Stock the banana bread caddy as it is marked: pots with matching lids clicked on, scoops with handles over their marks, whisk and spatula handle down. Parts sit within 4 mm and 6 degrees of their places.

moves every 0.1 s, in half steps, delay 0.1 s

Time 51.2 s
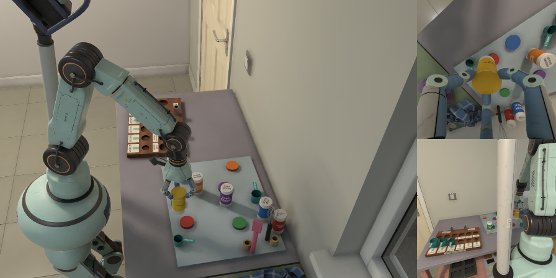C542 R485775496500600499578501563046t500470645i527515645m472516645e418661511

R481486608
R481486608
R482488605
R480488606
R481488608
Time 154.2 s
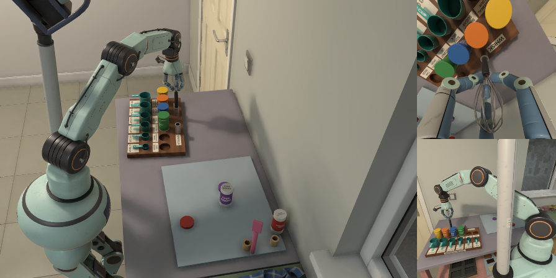C542 R475782655508600500591493540016t500485646i514508645m486508646e430698580

hold
R500520500
R499540498501500502500
R500548497
R502542499503500500500
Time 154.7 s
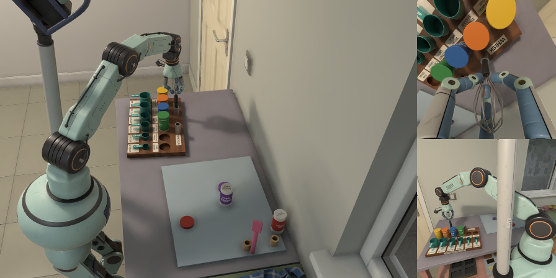C542 R475787654508600500591493540016t500485646i514508645m486508646e431699581

R500526500
hold
Rt499514493i492494496m514487490
hold
Rt499511495i494496497m511490493
Rt500504498i498499499m504497498
Rt500499500i501500500m499501500
Rt500497500i503501500m498502500
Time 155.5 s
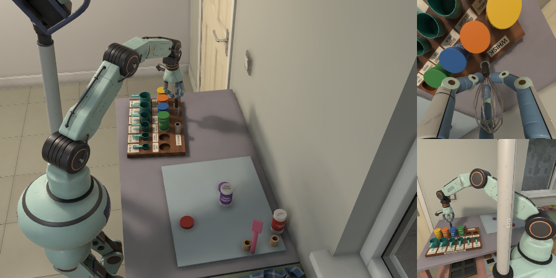C542 R475792654508600501591492540017t500485646i515509645m485508646e432701581

Rt500495500i504502500m496502500
Rt500481500i516509501m485509500
Rt500480500m483509500
Rt500485500m487508500
Rm494504500
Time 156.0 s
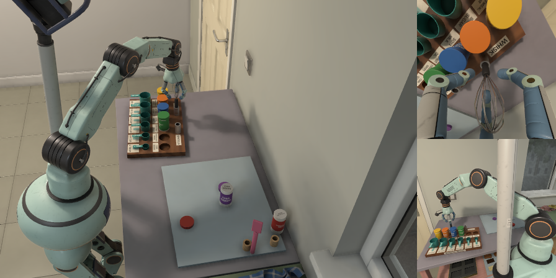C542 R475792654508600501591492540051t500466647i529516646m472516647e432701581

Rt500499500
hold
hold
R500476500
R500446500
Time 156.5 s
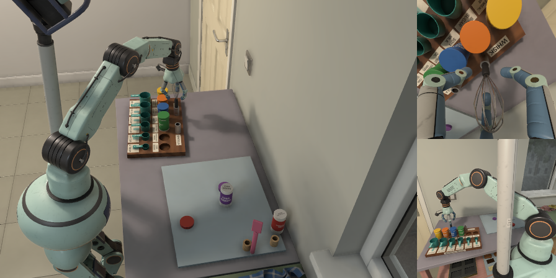C542 R475792654508600501591492540058t500463647i532518647m468519647e432701581

R499418498
R502404496
R508402485
R518414469499500498500t500501500i499499500m501499500
R536444443499502498500i499500500
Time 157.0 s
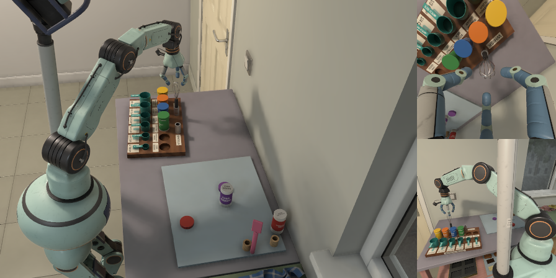C542 R476769652508600501591492540058t500463647i532518647m468519647e430694577

R549476422500504497500
R557498410499504496500
R557506407499504496500
R554512409499504496500
R554514409
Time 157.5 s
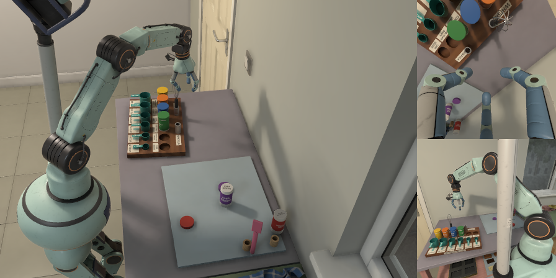C542 R490764630511599501592489537056t500464647i531518647m469518647e432683563

R554516409497504497500
R554516409499504496500
R553516411499504496500
R554518409499504496500
R555518411499504496500
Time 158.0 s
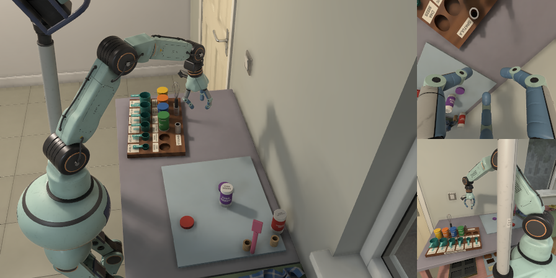C542 R505769606514599500593486534056t500464647i531518647m469518647e435677551

R554518412499504496500
R554516412499506496500
R554516412499506496500
R554518409499504496500
R553518411499504496500
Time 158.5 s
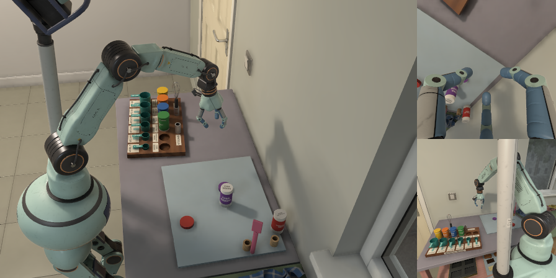C542 R520773581518598500594483530056t500464647i531518647m469518647e440676541

R554516412499504496500
R555516411499504496500
R554518409500504494500
R554518409499504493500
R553518411498504494500
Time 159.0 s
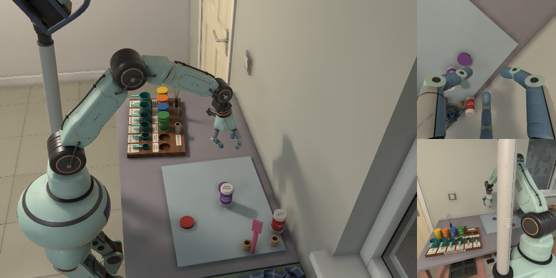C542 R534778557522598499594479527056t500464647i531518647m469518647e446678533

R554518409499504496500
R555518411499504496500
R554516412499504496500
R553518411499504496500
R554518409499504496500
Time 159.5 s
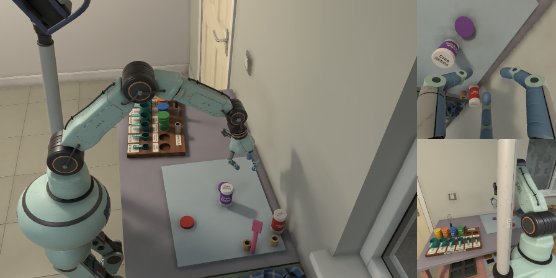C542 R549783533525597498594476523056t500464647i531518647m469518647e455684524

R555518411499504496500
R555518411499504496500
R557518412
R557520412500502497500
R558524414500502497500
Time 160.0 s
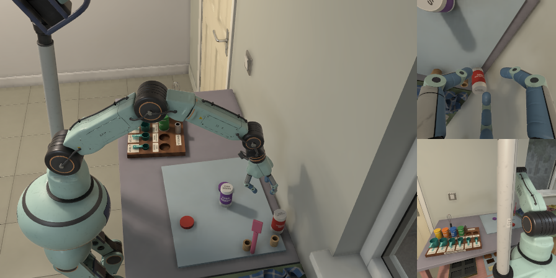C542 R565788509527596497594474521056t500464647i531518647m469518647e465695514

R556524421499502496500
R546522437
R532518457
R517510477
R505504493
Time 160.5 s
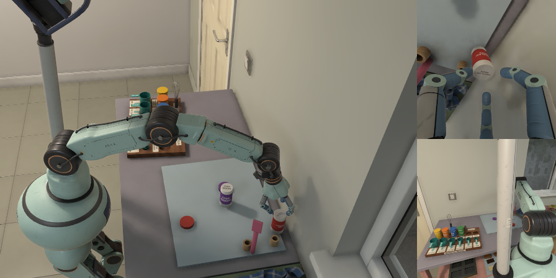C542 R577794492529596497594472520056t500464647i531518647m469518647e474711505

hold
hold
R501518502
R503538503
R503546503
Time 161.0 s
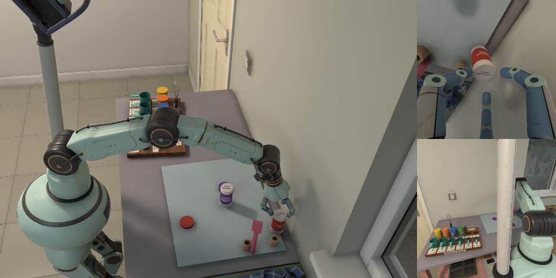C542 R577796491529596496594472520056t500464647i531518647m469518647e475713504

R501536502
R497522500
hold
hold
Rt500506500i495497500m505497500
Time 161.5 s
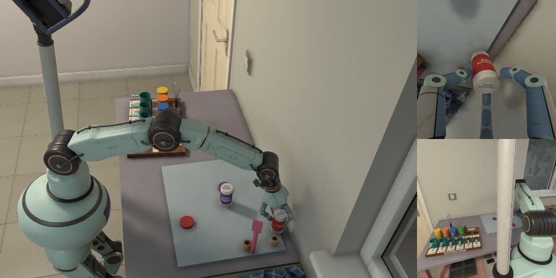C542 R577803492529596496594472520056t500464647i531518647m469518647e477716504

Rt500502500i498499500m502499500
Rt500507498i491494497m509495497
Rt500505500i496497500m504498500
hold
Rt500504499i495498499m505497499
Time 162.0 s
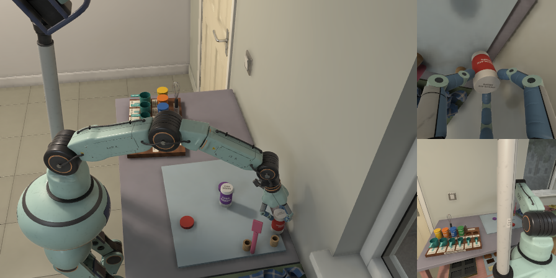C542 R577803492529596496594472520045t500469646i526515646m474515646e476716504

Rt500510496i486492494m514491494
Rt500516493i479488489m522487489
Ri480488490m521488490
hold
Rm520489491
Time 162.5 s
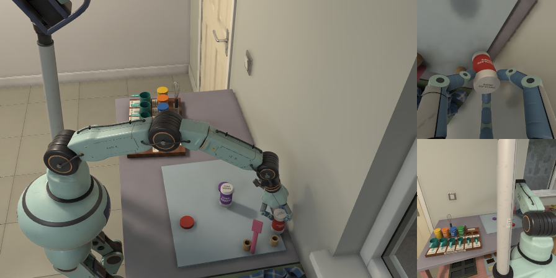C542 R577803492529596496594472520042t500471646i525514645m475514646e476716504

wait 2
R498476504500502500500
R491452511
R470444533500504500500
R450452558501508502500
R440466577500510500500
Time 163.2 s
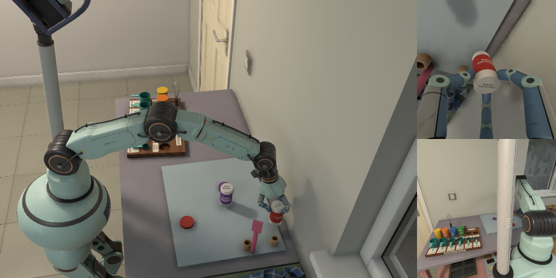C542 R573794497529595496594472517042t500471646i525514645m475514646e473708506

R437482583500510500500
R439492586500510503500
R438494587500510503500
R439496589501510502500
R438498587500510500500i480490491
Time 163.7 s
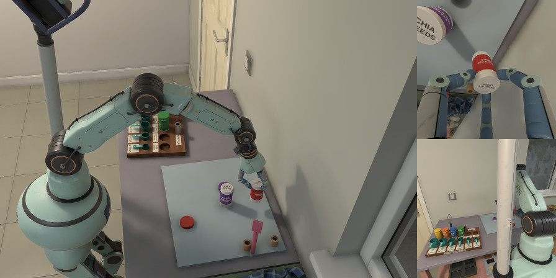C542 R556790519529596493596472508042t500471646i525514645m475514646e462691518

R436500586500510500500
R432498584501510502500
R428498582501512502500
R430500578501512502500
R429500577501512502500
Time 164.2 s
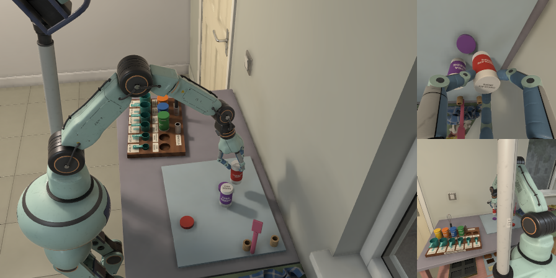C542 R537789542528595490596472498042t500471646i525514645m475514646e451681528

R426500576501512502500
R423500576500512500500
R422500575500510500500
R422500575501510502500
R423500573500512503500
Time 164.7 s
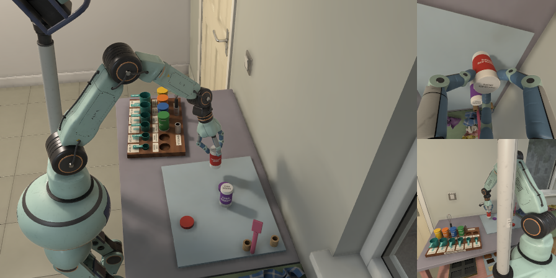C542 R517789562527595487595471488042t500471646i525514645m475514646e441676537

R424500575500512503500
R424500575501510502500
R423502573501510502500
R422502575501510502500
R422502575501510502500
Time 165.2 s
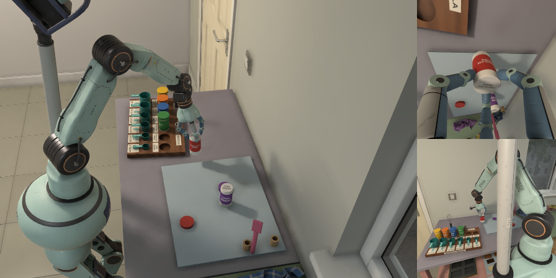C542 R496789582525596484594472478042t500471646i525514645m475514646e433673545

R423504573500508500500
R425506572500508500500
R423508573501508502500
R425512572501506502500
R428518569501504502500
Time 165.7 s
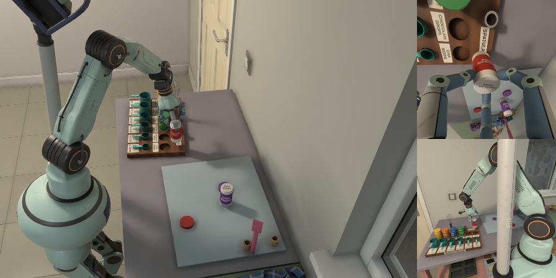C542 R475791602524595482591472471042t500471646i525514645m475514646e426675555

R443520556
R460520537
R480512517
R494504505
hold
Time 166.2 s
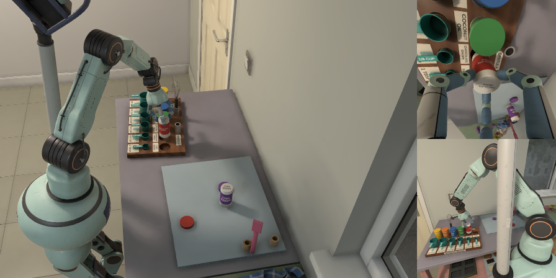C542 R463795613524596482591472470042t500471646i525514645m475514646e422678564

hold
R498516501
R497534500
R497542500m521490490
R498538501
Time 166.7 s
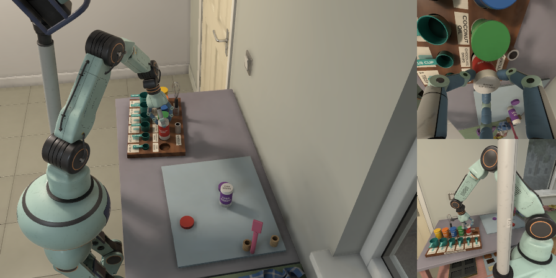C542 R463800613523596482591472470042t500471646i525514645m475514646e423680565

R500522500
hold
hold
R500502500
Rt500511496i485492494m516492494
Rt500504499i495497499m506497499
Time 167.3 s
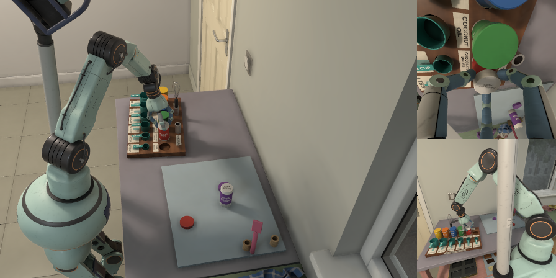C542 R463804613523596483591472470042t500471646i525515645m475515646e424682568

Rt500499500i501500500m499500500
Rt500497500i502501500m497501500
Rt500496500i502501500
hold
Rt500499500
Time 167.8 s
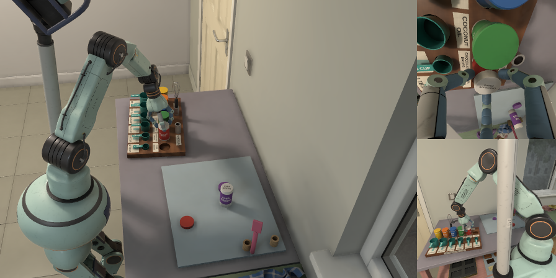C542 R463804613523596483591472470048t500468646i527516646m472516646e424682568

hold
hold
hold
R500474500
R500448494500498500500
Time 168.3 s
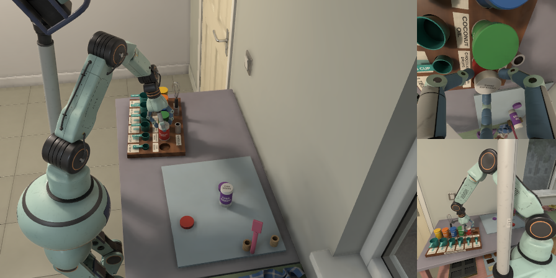C542 R463804613523596482591472470049t500467646i528516646m472516646e424682568

R509440464500490503500t500499500i501501500m499501500
R518446429501482507500t500494500i506503500m494503500
R526470407502478509500t500493501i507503501m493504501
R527494396501476507500
R526510394499474508500
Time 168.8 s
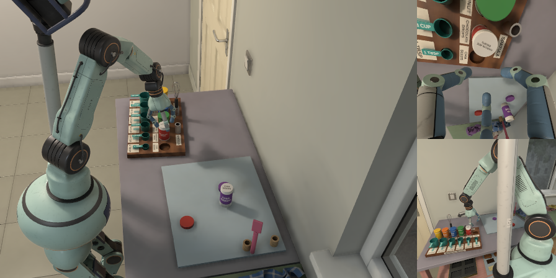C542 R467792597521597487596477483060t500462646i533519646m467519646e422672553

R527514393499474508500i501501500
R530516393499474508500t500499500
R530518393502474509500
R527518396502472509500
R526518394499472508500
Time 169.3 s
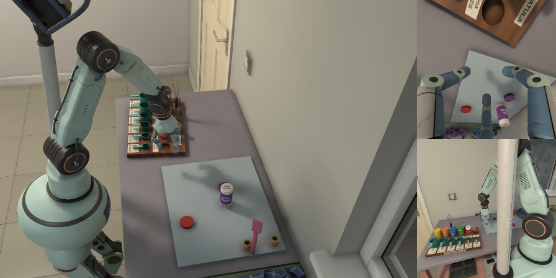C542 R474796569515599494599485506064t500460647i535520647m466520647e424667538

R527520393499472508500
R528520394499472508500
R530520393499472508500
R528518394499474508500
R527520396499474508500
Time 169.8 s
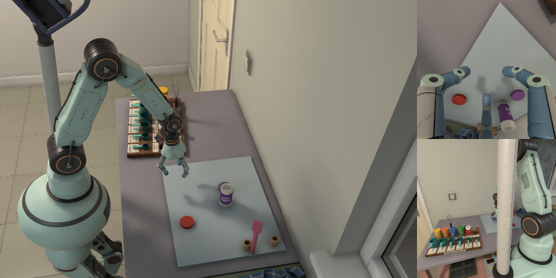C542 R481801540508600498595493531064t500460647i535520647m465520647e429666527

R527522396501474507500
R528522394500476506500
R527524396498478507500
R527528399498482507500
R526532401498484504500
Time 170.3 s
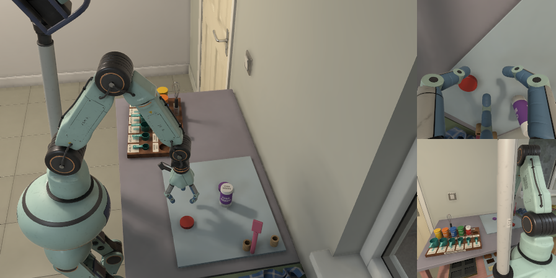C542 R488807512501600500586499551064t500460647i535520647m465520647e439671515

R519530421498490501500
R511524446
R506514474
hold
hold
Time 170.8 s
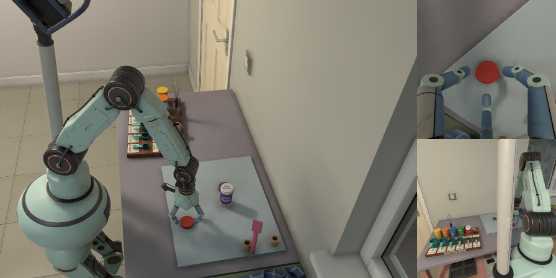C542 R492813496500600500583500555064t500460647i535520647m465520647e447677506

hold
R501514502
R503530503
R503536503
R501530502
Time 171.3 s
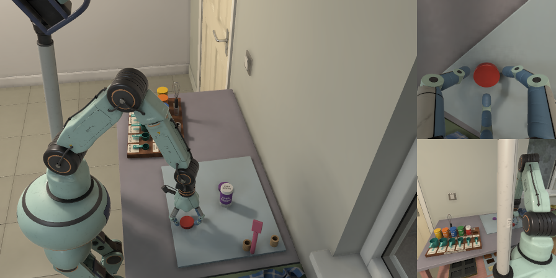C542 R492818497500600500583500555064t500460647i535520647m465520647e449679506

R500518500
hold
hold
Rt500506500i495497500m506496500
Rt500512500i490494500m510494500
Rt500506500i496497500m504497500
